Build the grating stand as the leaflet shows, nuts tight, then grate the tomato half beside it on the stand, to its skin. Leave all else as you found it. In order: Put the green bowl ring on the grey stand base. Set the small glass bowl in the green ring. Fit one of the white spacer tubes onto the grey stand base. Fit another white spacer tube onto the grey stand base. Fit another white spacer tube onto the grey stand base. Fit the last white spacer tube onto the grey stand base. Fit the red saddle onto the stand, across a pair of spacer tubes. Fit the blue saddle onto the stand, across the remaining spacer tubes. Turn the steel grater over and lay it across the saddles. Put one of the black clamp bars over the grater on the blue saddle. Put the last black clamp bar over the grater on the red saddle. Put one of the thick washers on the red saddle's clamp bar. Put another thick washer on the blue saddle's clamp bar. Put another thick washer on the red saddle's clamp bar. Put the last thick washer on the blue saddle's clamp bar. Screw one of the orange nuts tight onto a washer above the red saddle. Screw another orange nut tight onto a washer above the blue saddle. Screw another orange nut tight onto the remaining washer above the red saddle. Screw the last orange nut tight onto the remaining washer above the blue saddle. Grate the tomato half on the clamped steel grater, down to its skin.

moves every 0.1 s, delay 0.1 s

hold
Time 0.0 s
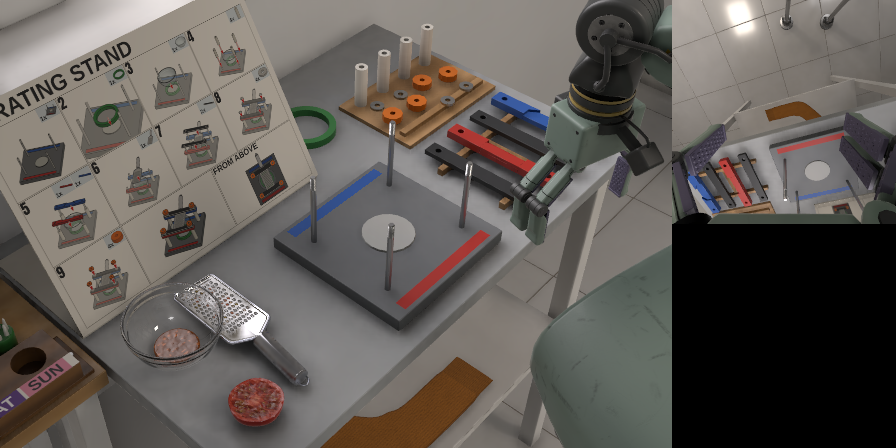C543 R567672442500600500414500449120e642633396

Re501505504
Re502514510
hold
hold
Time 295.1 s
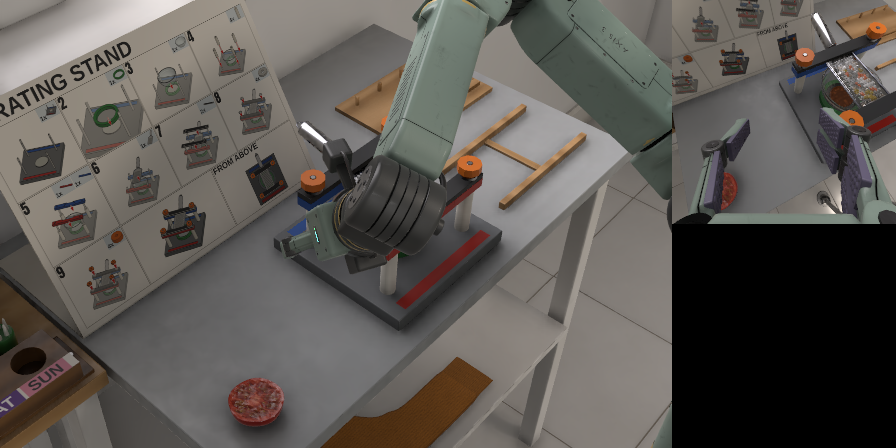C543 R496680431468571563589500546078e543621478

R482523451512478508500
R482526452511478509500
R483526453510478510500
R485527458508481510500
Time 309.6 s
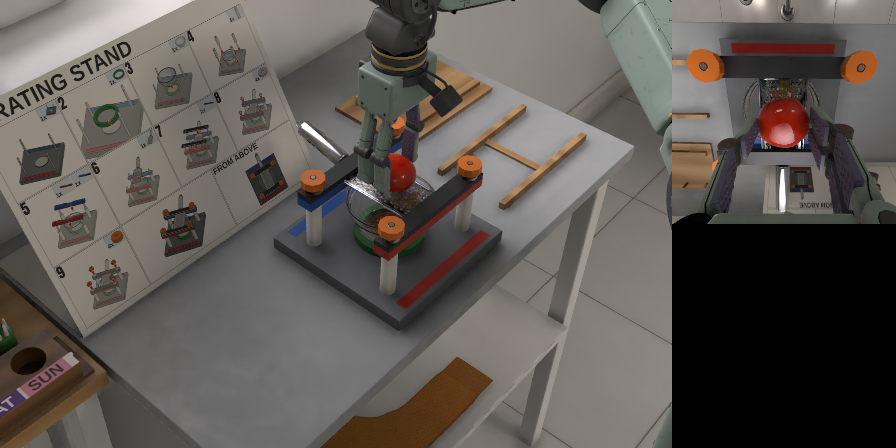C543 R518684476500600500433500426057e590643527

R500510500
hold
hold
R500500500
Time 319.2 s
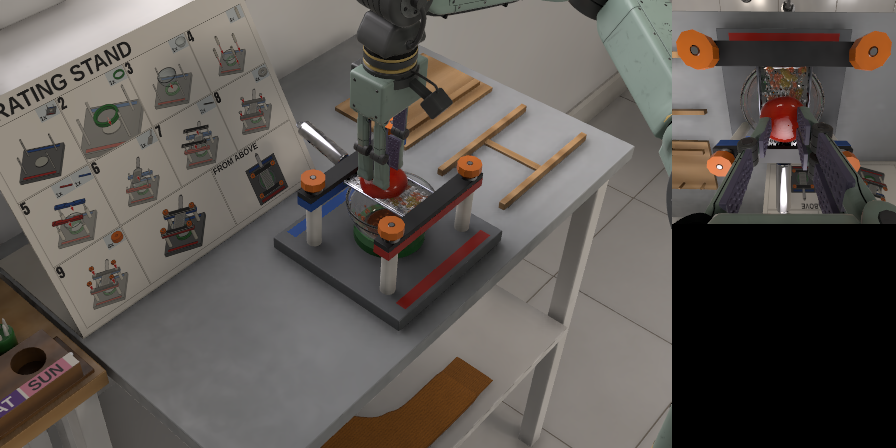C543 R518684476500600500433500426030e590644527

R513502488
R497502503
R482503517
R479503520
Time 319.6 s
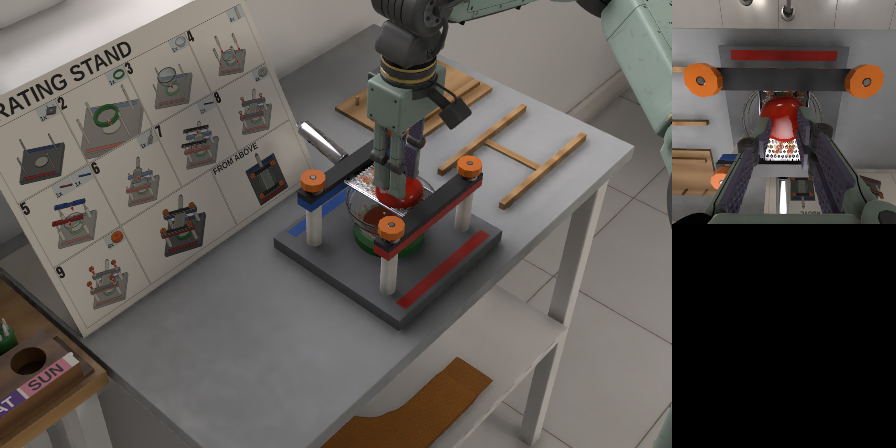C543 R518684475500600500433500426029e590644527

R487503512
R502503498
R518503484
R522503481
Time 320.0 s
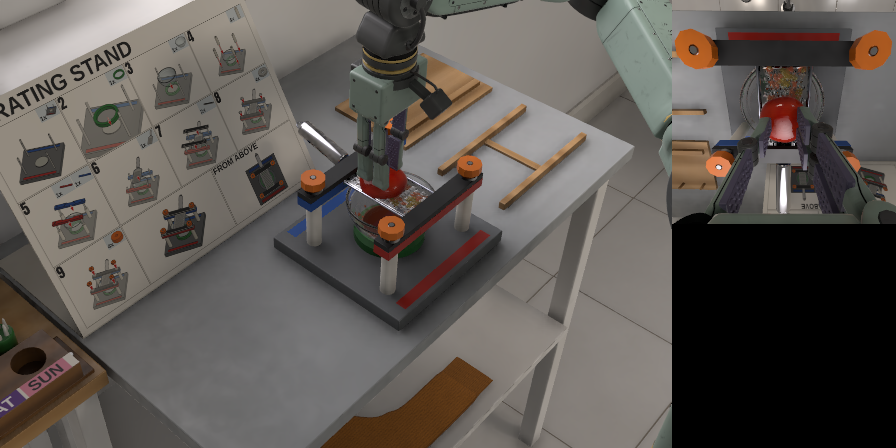C543 R518684476500600500433500426030e590645527

R513502488
R497502503
R482503516
R479503520
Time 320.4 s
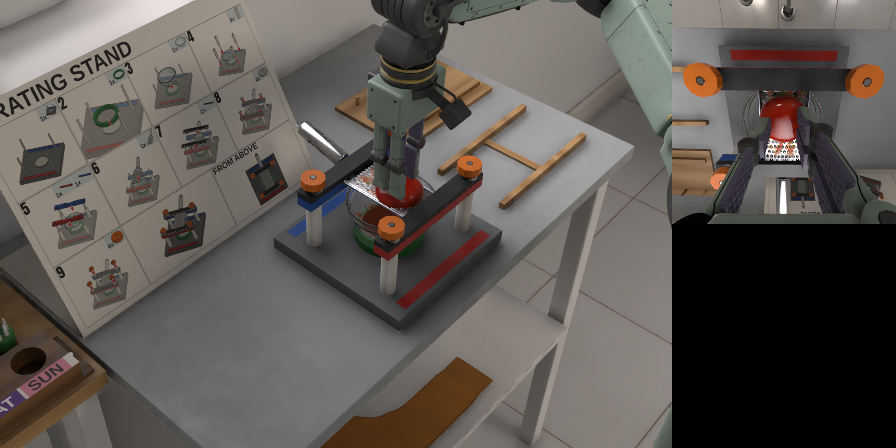C543 R518684475500600500433500426029e590645527

R487503512
R502503498
R518503484
R520503482
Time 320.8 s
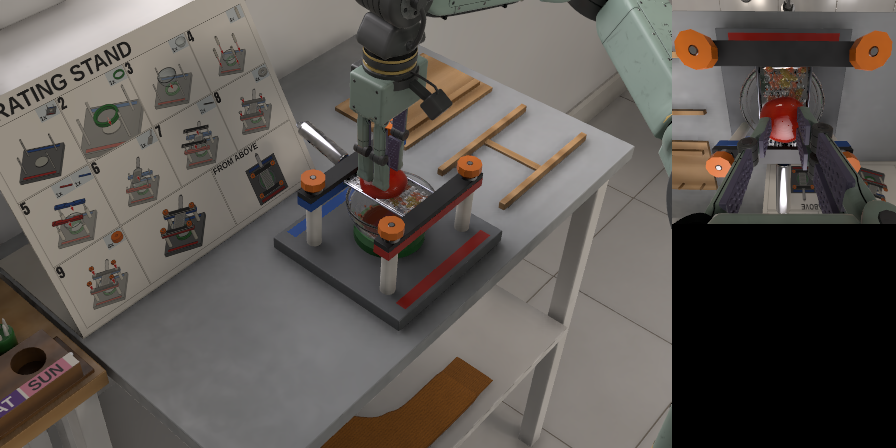C543 R517685477500600500433500426029e589645527

R509503493
R498502502
hold
hold
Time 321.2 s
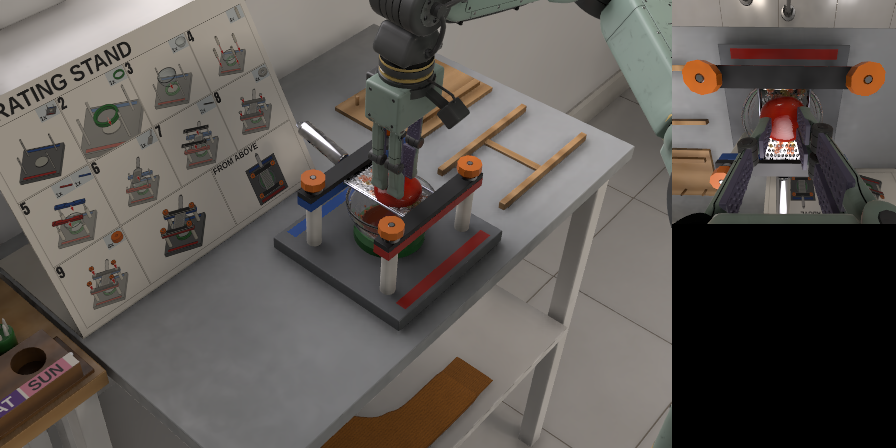C543 R520685474500600500433500426029e591645527

hold
hold
R490503509e502488497
R483504517e501485495
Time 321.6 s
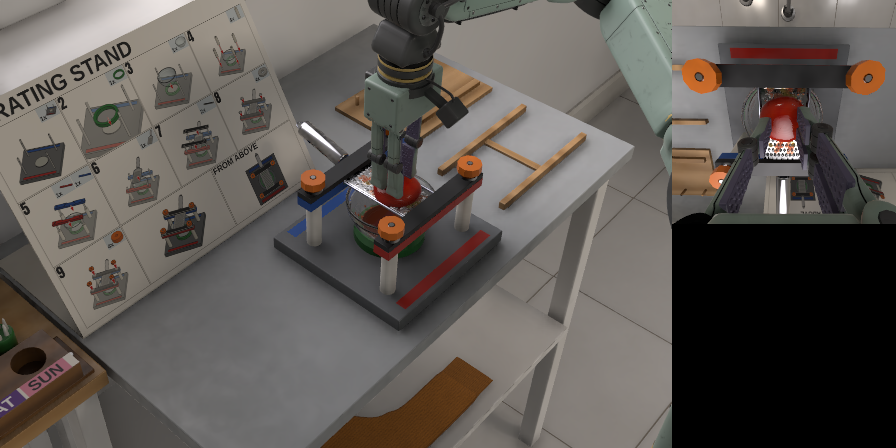C543 R519685475500600500433500426029e591643526

R486503514
R496503505
R511503491
R521503481
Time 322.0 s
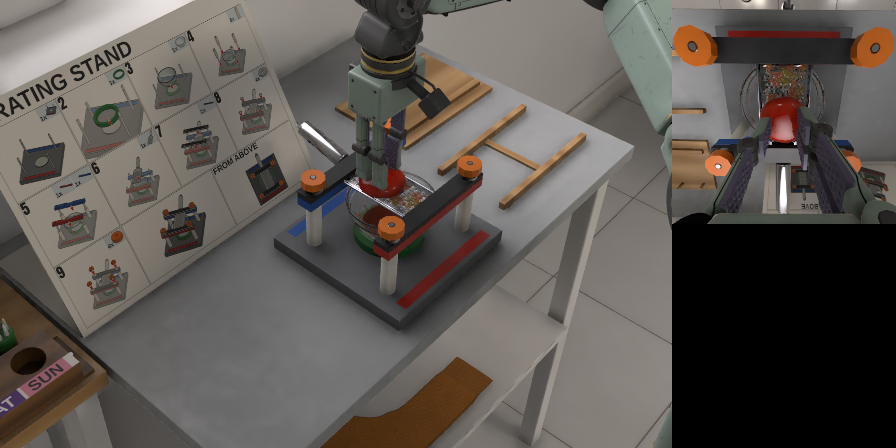C543 R517685477500600500433500426030e591640526

R519503483
R507503494
R489503510
R478503520
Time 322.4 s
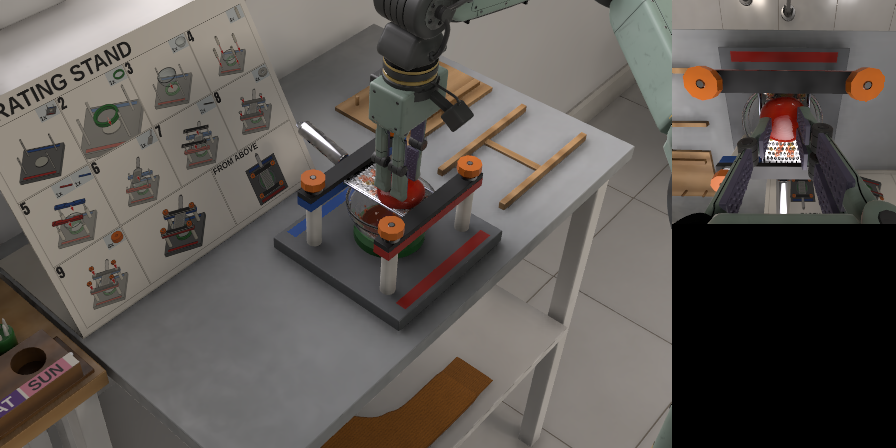C543 R520685474500600500433500426029e592640526

R482503517
R494503506
R511503491
R521503481
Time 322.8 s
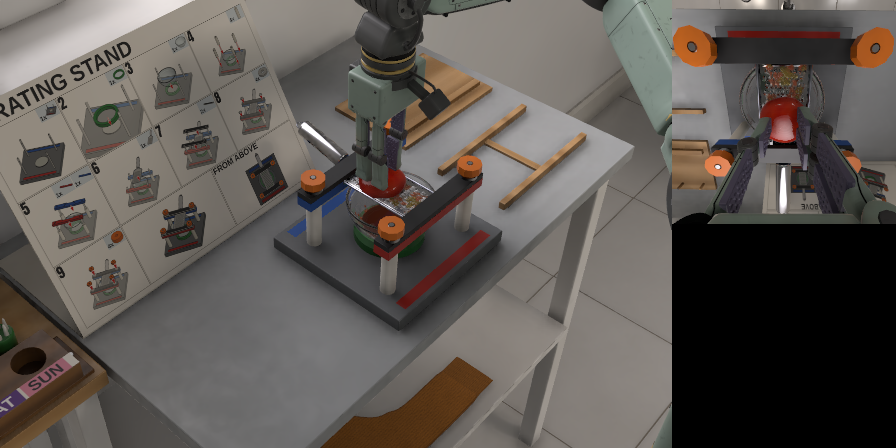C543 R516685478500600500433500426029e591641526

R518503484
R506503495
R490502510
R479502520
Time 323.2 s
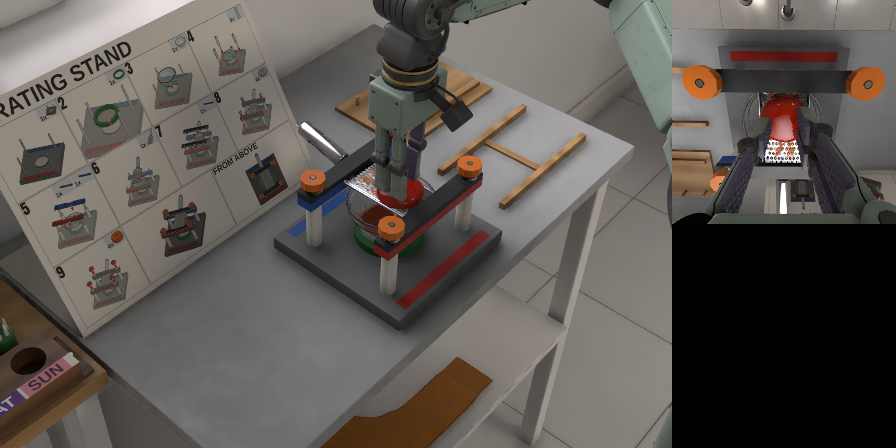C543 R520685474500600500433500426029e592640526

R482503517
R494503505
R511502490
R521503481
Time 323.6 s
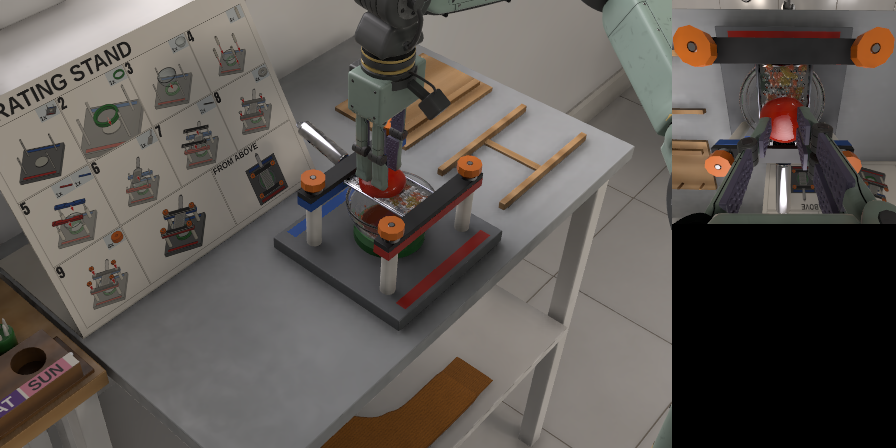C543 R517685477500600500433500426029e591641526

R519503484
R506502495
R489502510
R478502520
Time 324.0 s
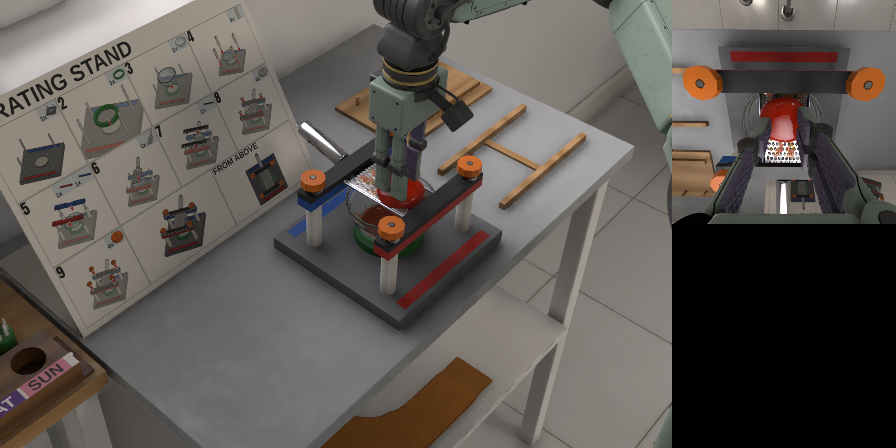C543 R520685474500600500433500426029e592641526

R482503517
R494503506
R511502490
R522502481
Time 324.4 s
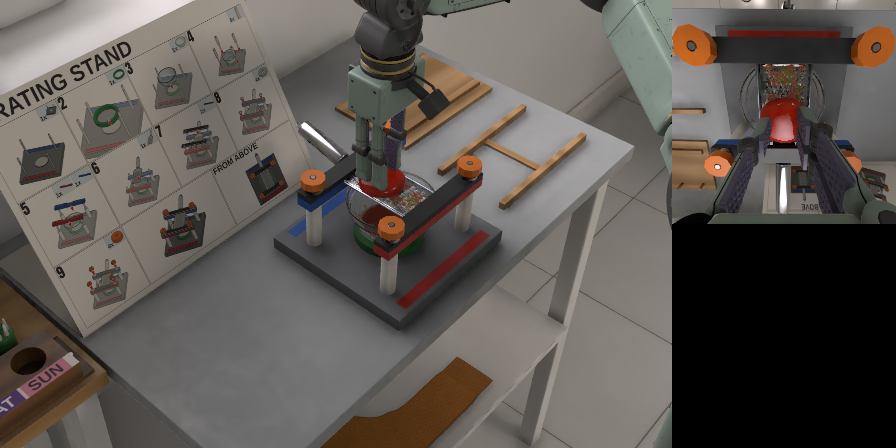C543 R517685477500600500433500426029e591641526

R519502484
R506502495
R489502510
R478502520
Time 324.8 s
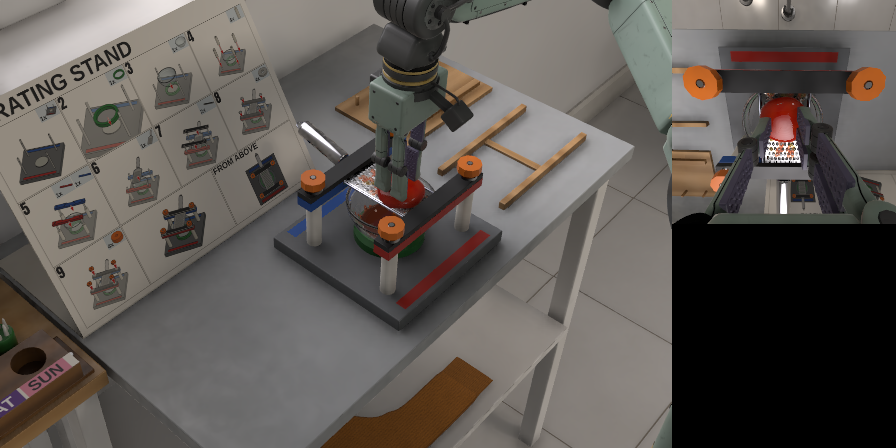C543 R520685474500600500433500426029e592641526

R482503517
R495503505
R511502490
R521502480
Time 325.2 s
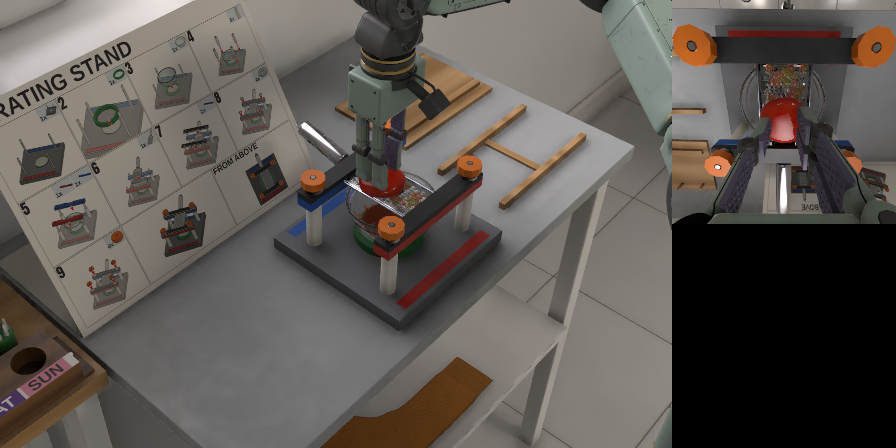C543 R517685477500600500433500426029e591641526

R518502483
R507502495
R489502511e497499499
R479502520
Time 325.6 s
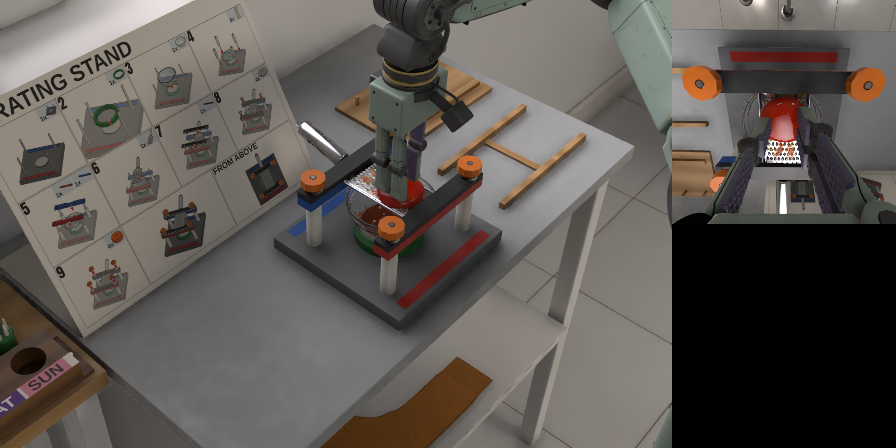C543 R520685474500600500433500426029e592640526

R482502517
R494502505
R511502490
R521502481
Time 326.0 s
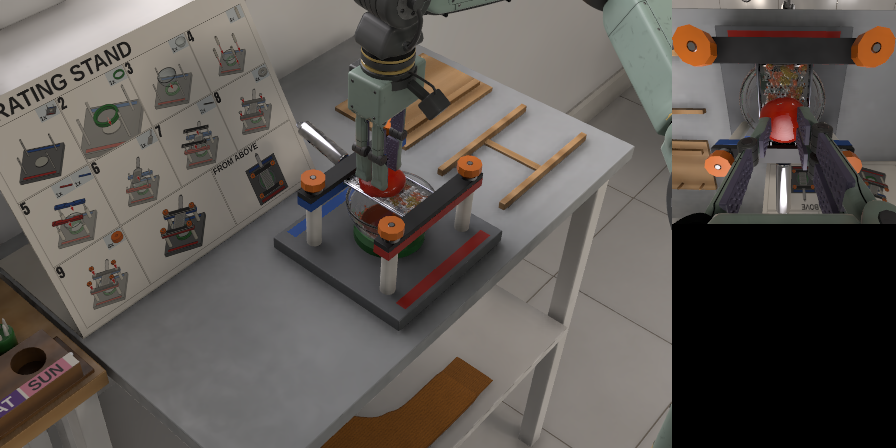C543 R517685477500600500433500426029e591640526

R518502484
R506502495
R489502510
R479502520
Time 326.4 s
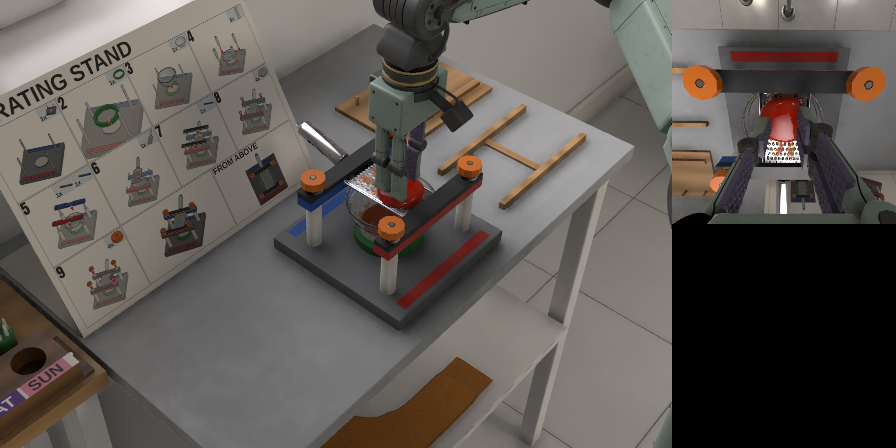C543 R520685474500600500433500426029e592640526

R482502517
R494502505
R511502490
R522502480
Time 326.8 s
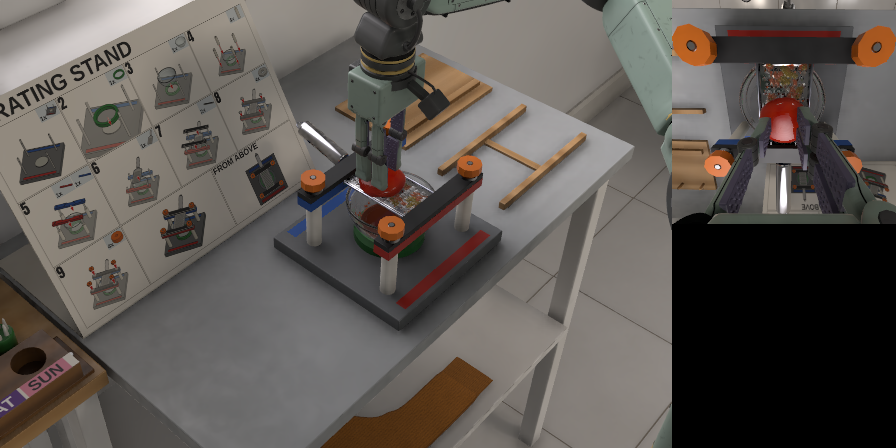C543 R517685477500600500433500426029e591641526

R518502484
R506502495
R489502510
R478502520
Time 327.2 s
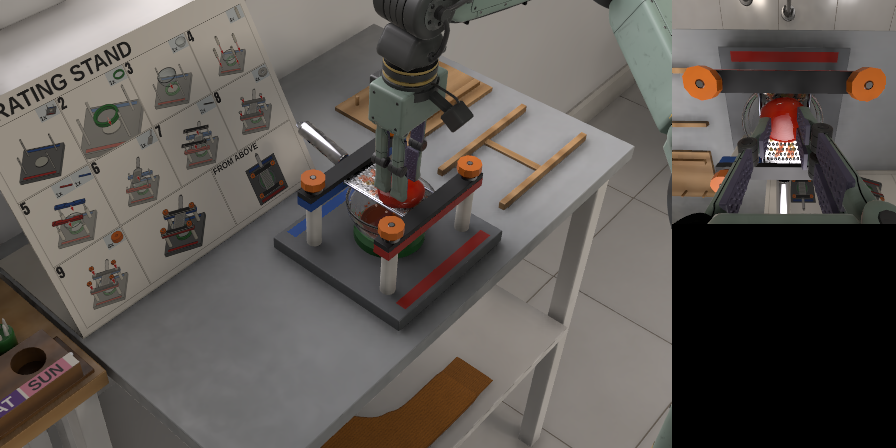C543 R521685473500600500433500426029e593640526

R482502517
R495502505
R511502490
R521502480
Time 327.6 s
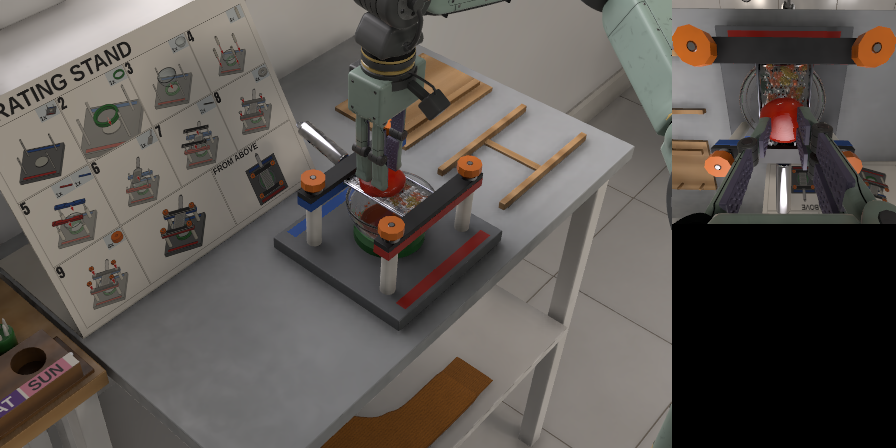C543 R517685477500600500433500426029e591641526

R518501484
R506502495
R489502510
R478502520
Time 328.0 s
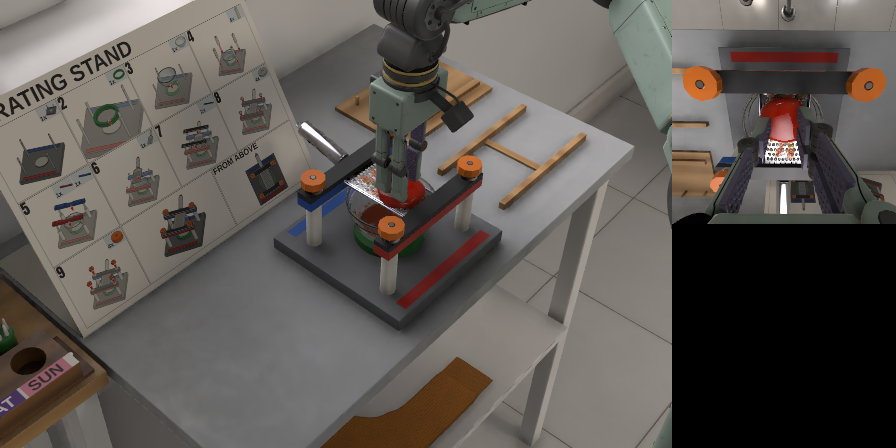C543 R520685474500600500433500426030e592641526

R481502517
R494502506
R511501490
R522502481
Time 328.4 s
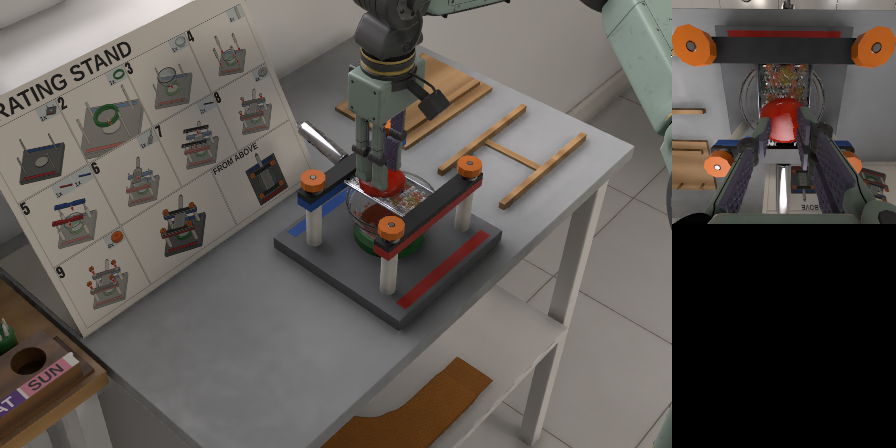C543 R517685477500600500433500426030e591641526

R518502484
R506502495
R489502510
R478501520
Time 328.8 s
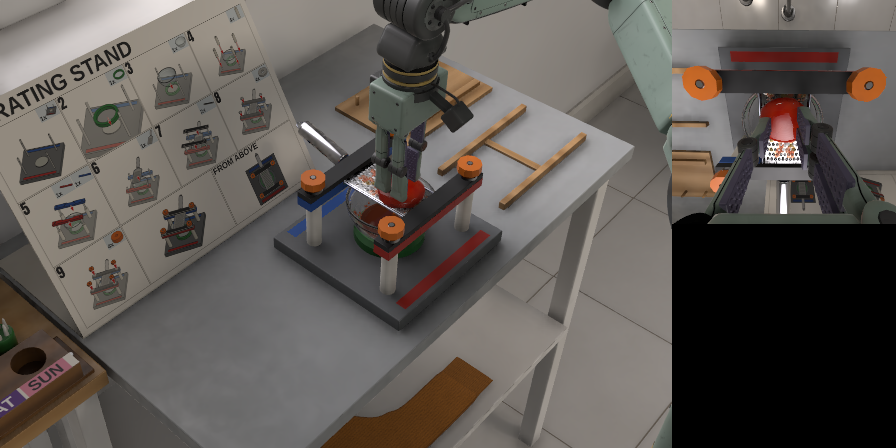C543 R520685474500600500433500426030e592641526

R481502517
R494502506
R511501490
R521501481
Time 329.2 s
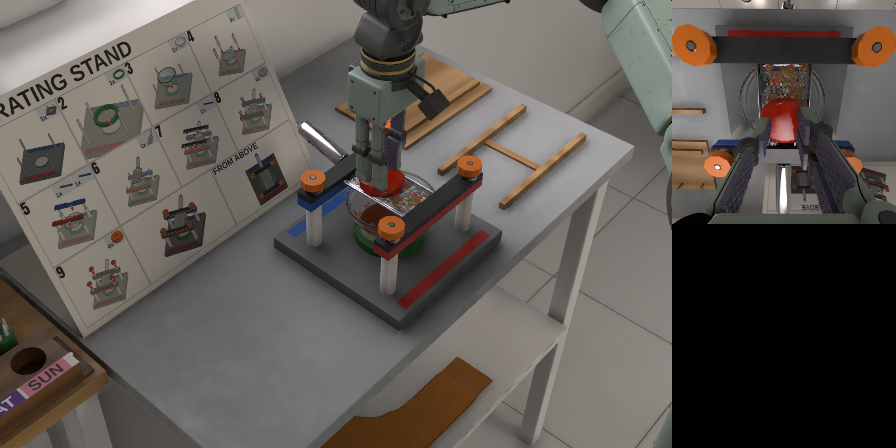C543 R517685477500600500433500426030e591641526

hold
R503502498
R497502503
hold
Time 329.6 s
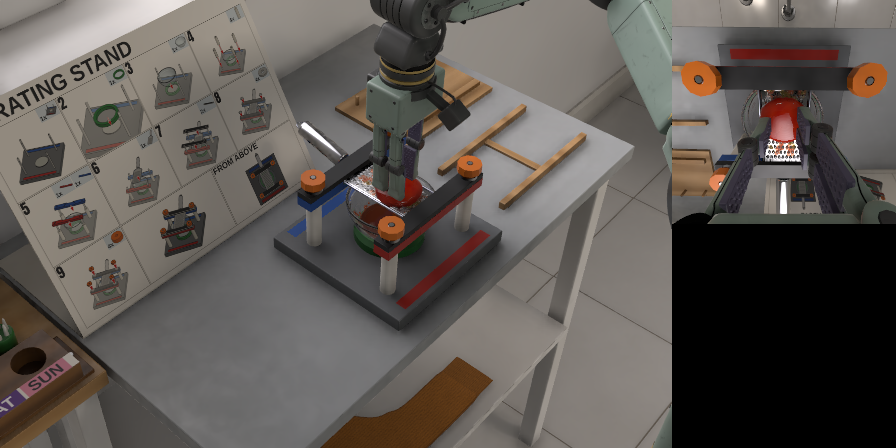C543 R520685474500600500433500426030e592641526

hold
hold
R490501509
R482501516
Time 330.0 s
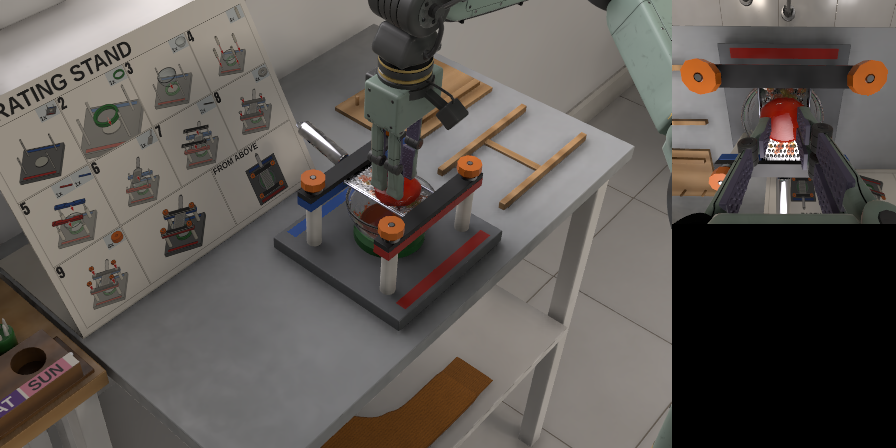C543 R519685475500600500433500426030e592641526

R485502514
R496502504
R511501490
R522501480e510493500
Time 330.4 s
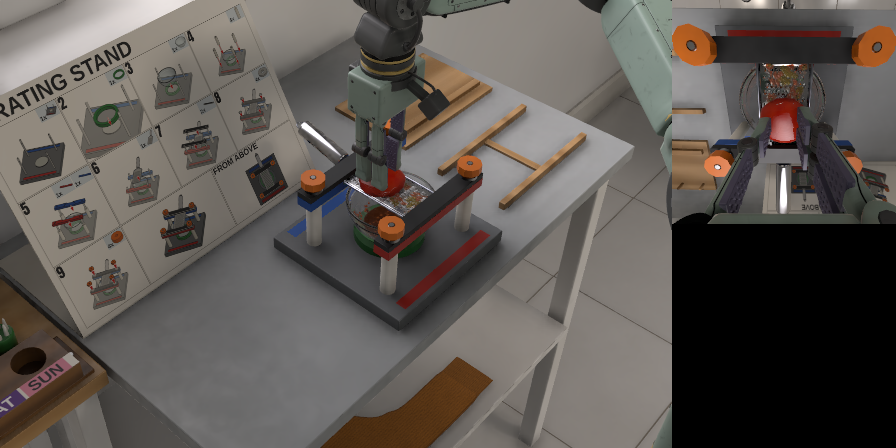C543 R516685478500600500433500426030e590642526

R519501483
R506502495
R488502511
R478501520
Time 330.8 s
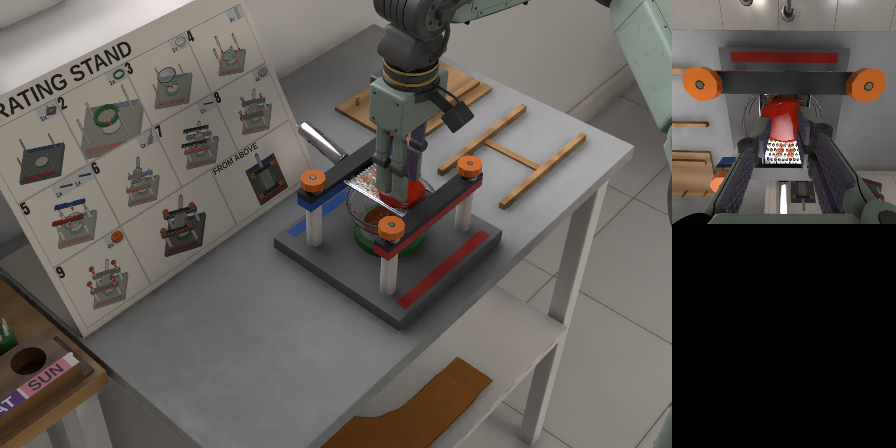C543 R520685474500600500433500426030e592640526

R482502517
R495502505
R511501490
R521501480
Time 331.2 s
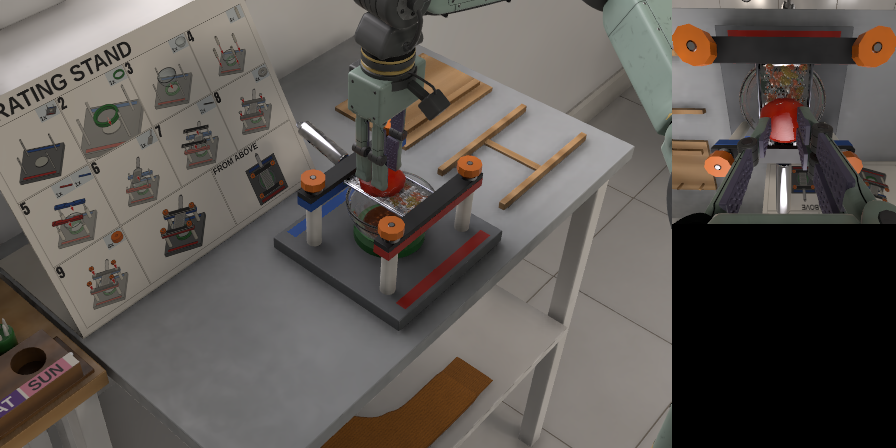C543 R517685477500600500433500426030e591641526

R518501483
R506502495
R489502510
R478501520
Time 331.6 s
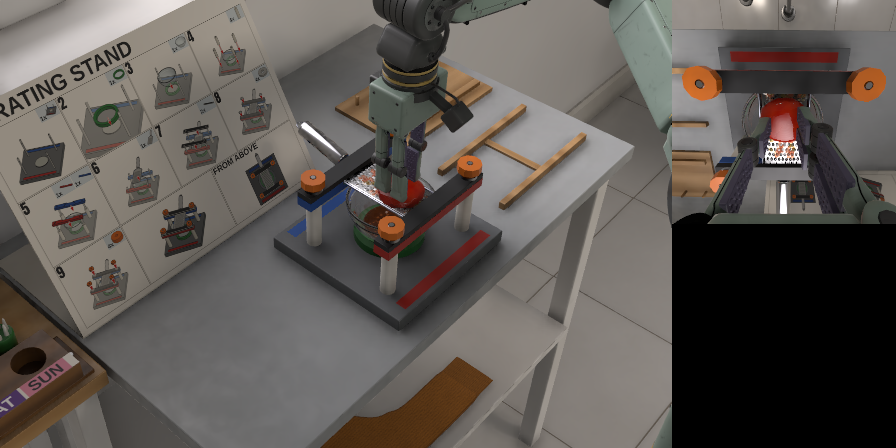C543 R520685474500600500433500426030e592640526

R482501517
R494502506
R511501490
R522501480
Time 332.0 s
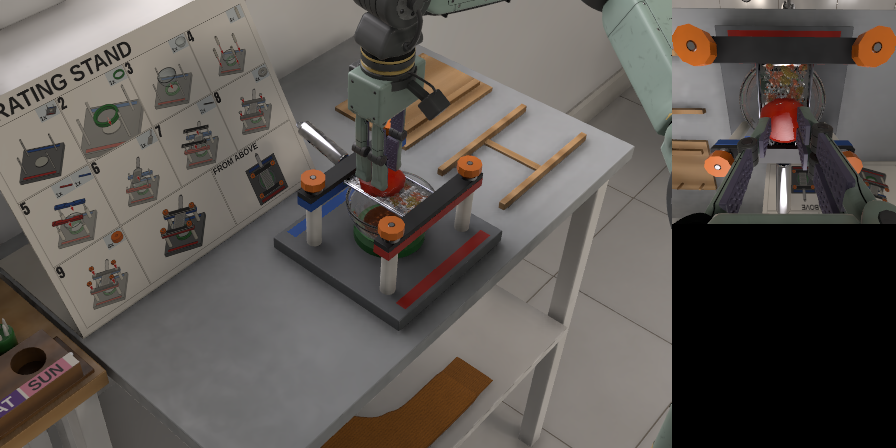C543 R517685477500600500433500426030e591641526

R518501483
R506502495
R489502510
R478501520
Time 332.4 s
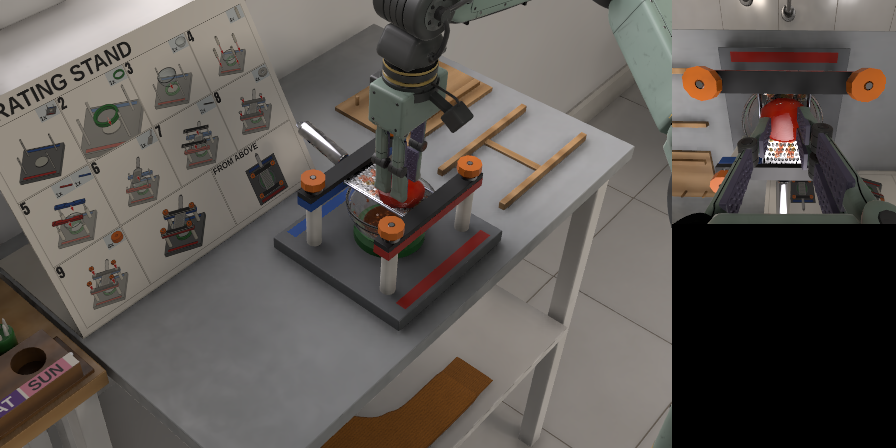C543 R520685474500600500433500426030e592640526

R481501517
R495502505
R511501490
R522501481
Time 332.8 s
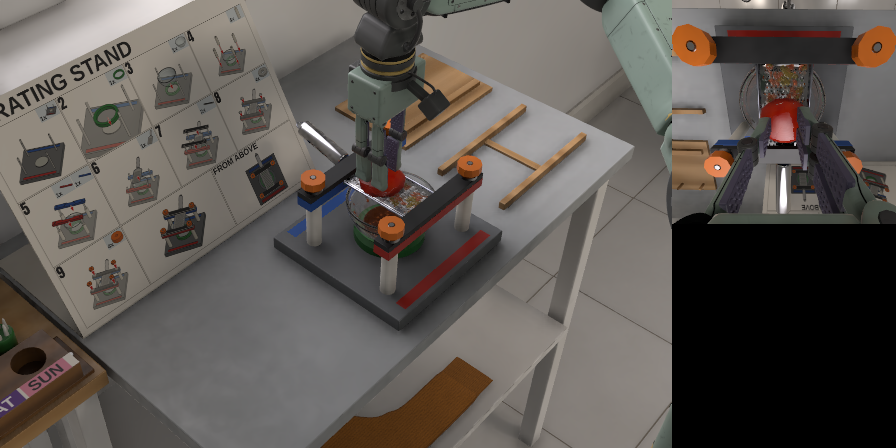C543 R516685478500600500433500426030e590641526

R518501484
R506501494
R488501510
R478502520
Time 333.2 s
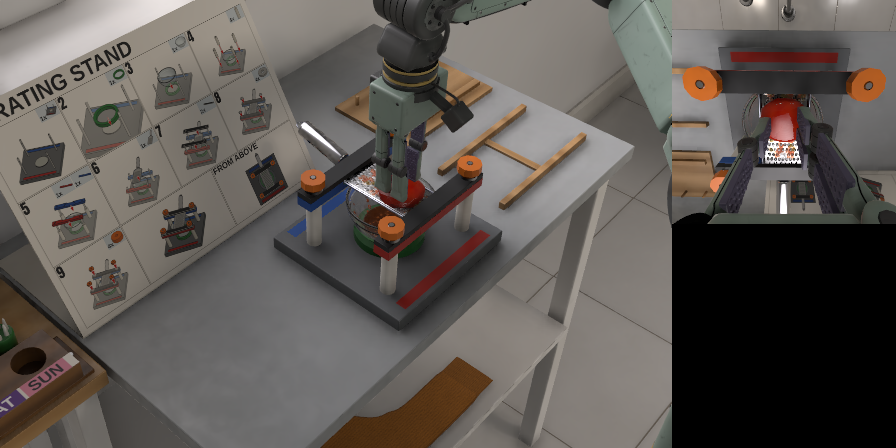C543 R521685473500600500433500426030e593640526

R483502516
R495501505
R511501490
R521501481
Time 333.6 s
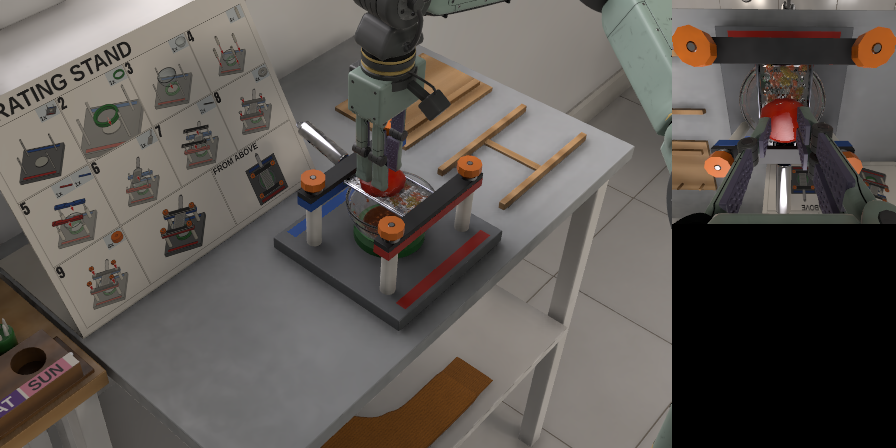C543 R517685477500600500433500426030e591641526

R518501484
R506501495
R488501510
R478501520
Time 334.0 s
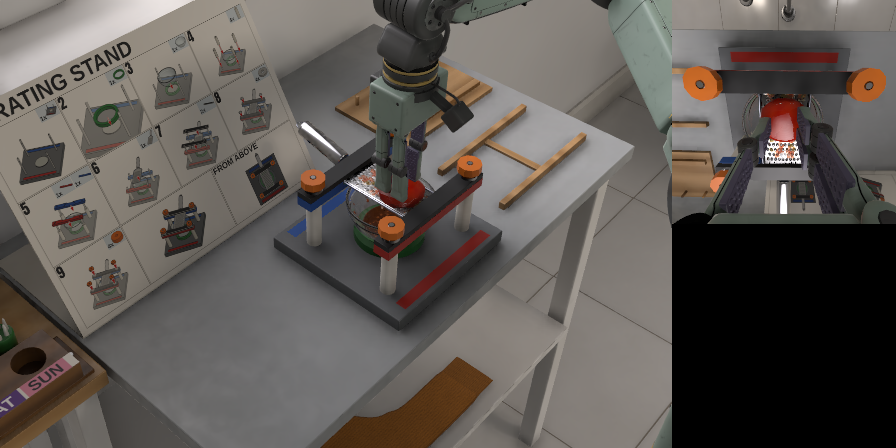C543 R520685474500600500433500426030e592641526

R482502517
R495502505
R511501490
R521501480
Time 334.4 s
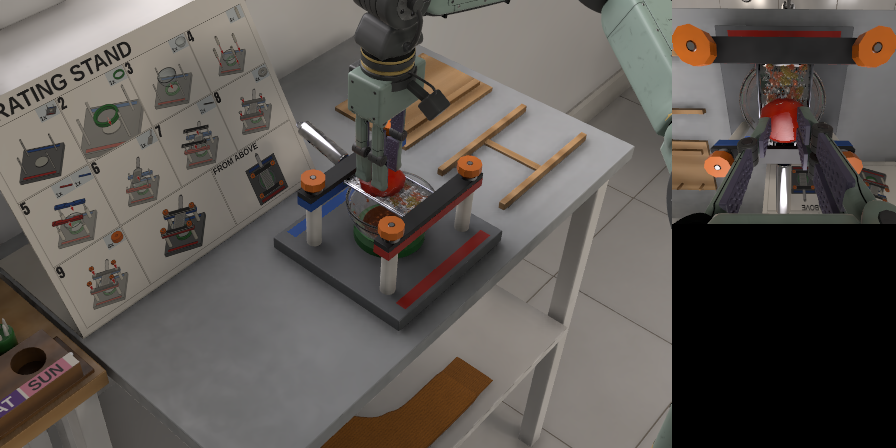C543 R517685477500600500433500426030e591641526

R518501484
R506501495
R489501510
R478501520
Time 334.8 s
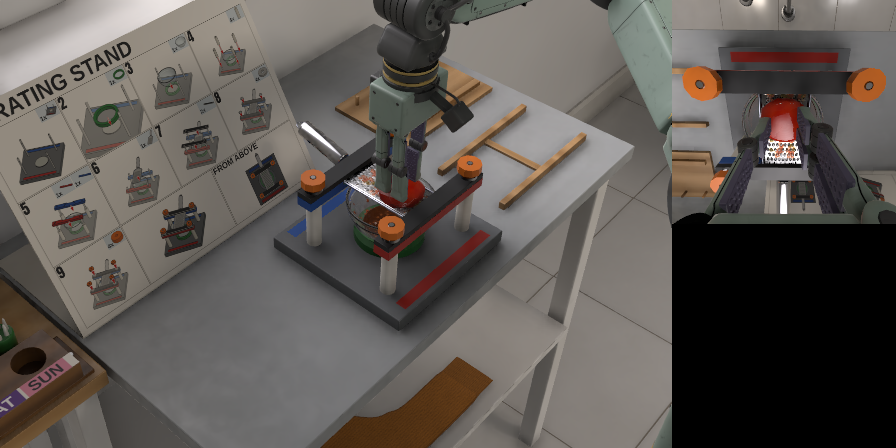C543 R520685474500600500433500426030e592641526

R482501516
R494501505
R511501490
R521501481e510493500
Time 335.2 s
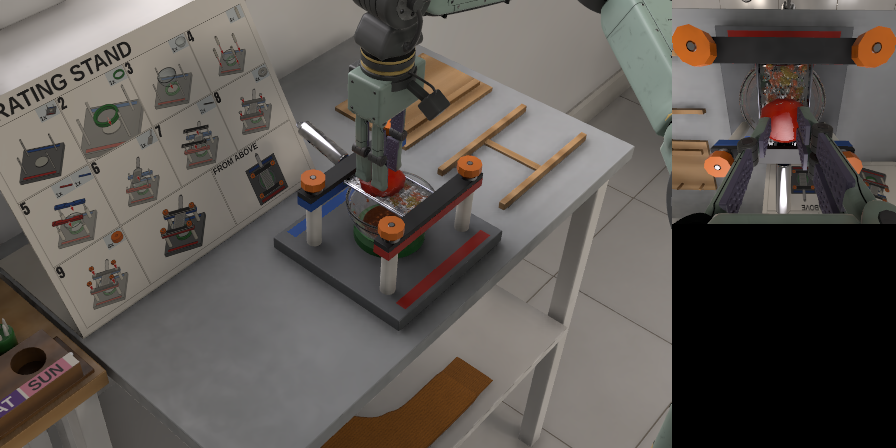C543 R517685477500600500433500426030e591642526

R518501484e508493499
R506501495e502498499
R489501510
R478501520
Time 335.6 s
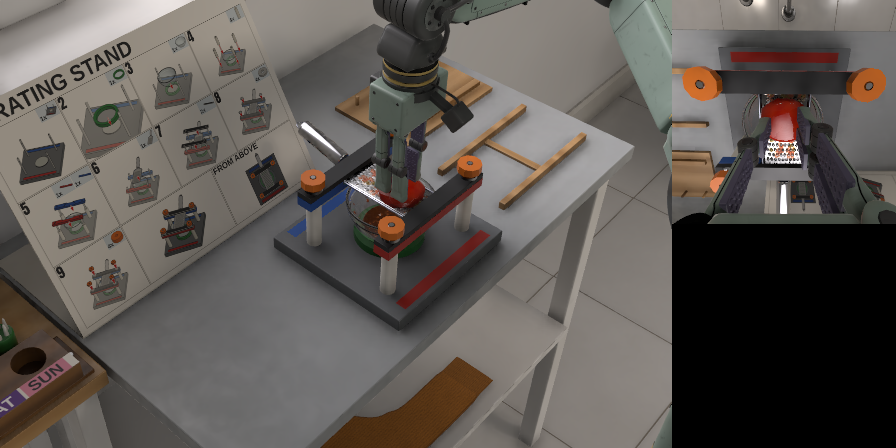C543 R521685473500600500433500426030e593640526

R482502517
R495501505
R511501490
R521501480
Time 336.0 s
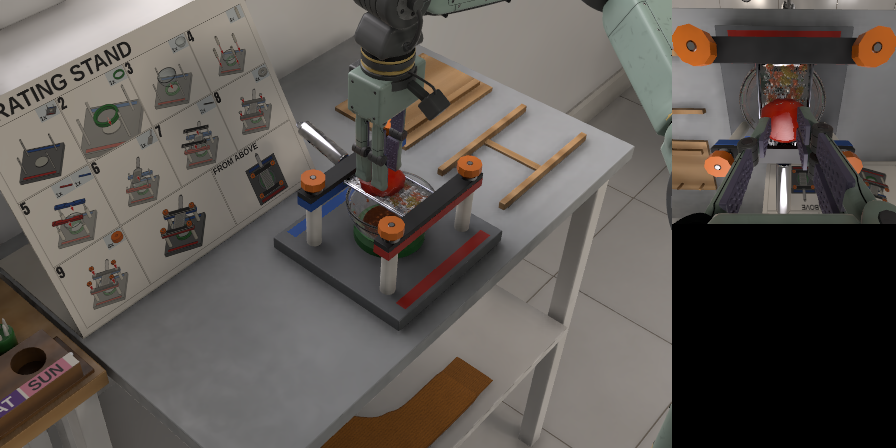C543 R517685477500600500433500426030e591641526

R518501484
R506501495
R489501510
R478501520
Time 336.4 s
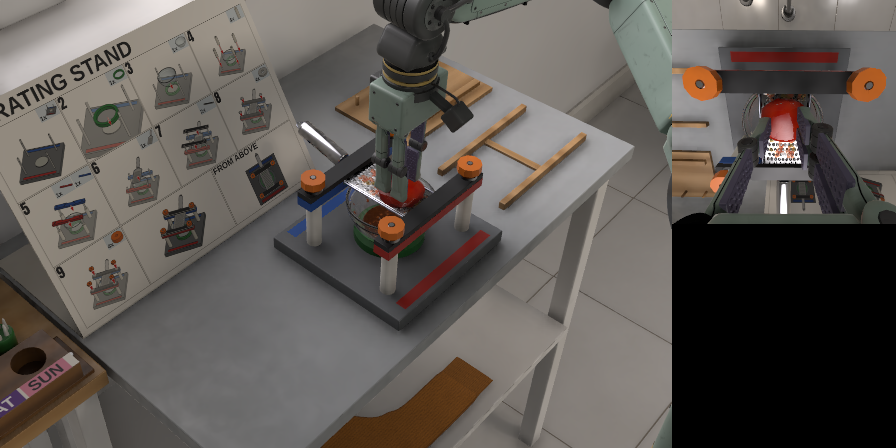C543 R521685473500600500433500426030e593640526

R482501517
R495501505
R511501490
R521501480
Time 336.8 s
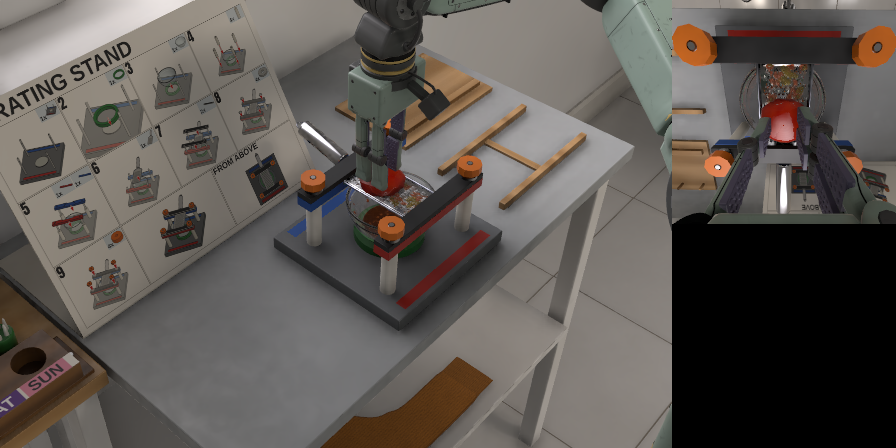C543 R517685477500600500433500426030e591641526

R518501483
R506501495
R489501510
R478501520
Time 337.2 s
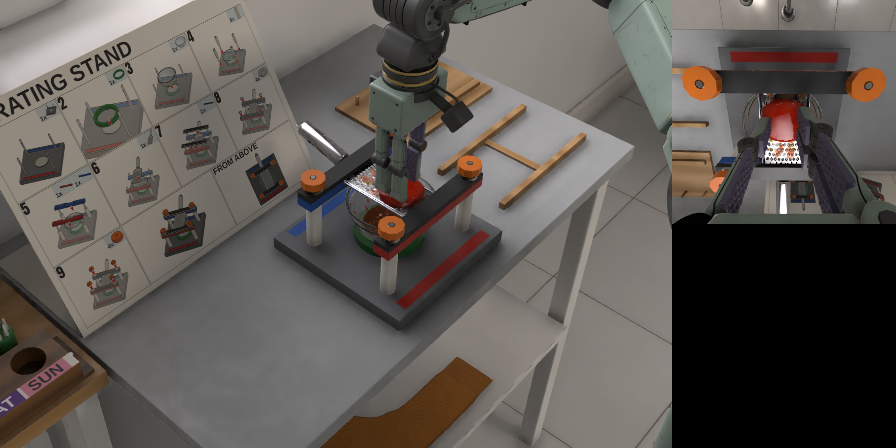C543 R521685473500600500433500426030e593640526

R482501517
R495501505
R511501490
R521501481
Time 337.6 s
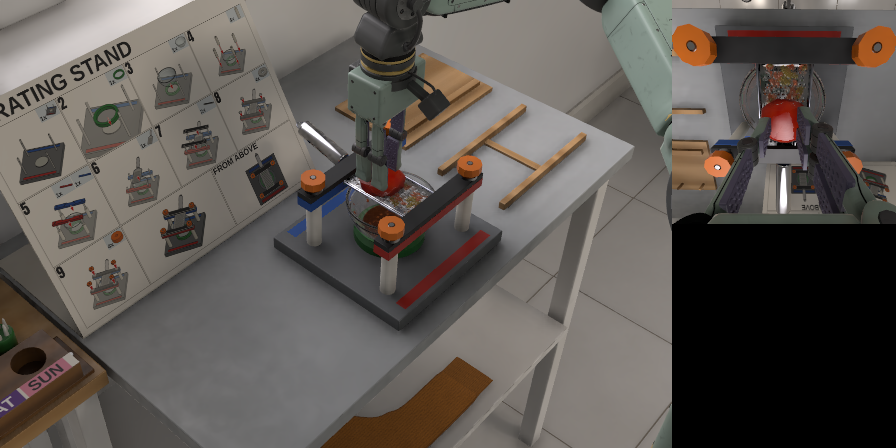C543 R517685477500600500433500426030e591641526

hold
R503501498
R497501503
hold
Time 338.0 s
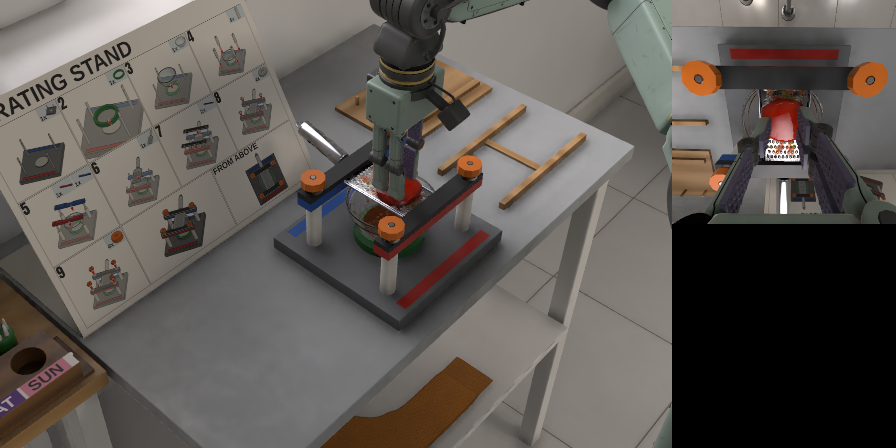C543 R520685474500600500433500426030e592641526

hold
hold
R490501509
R483502516
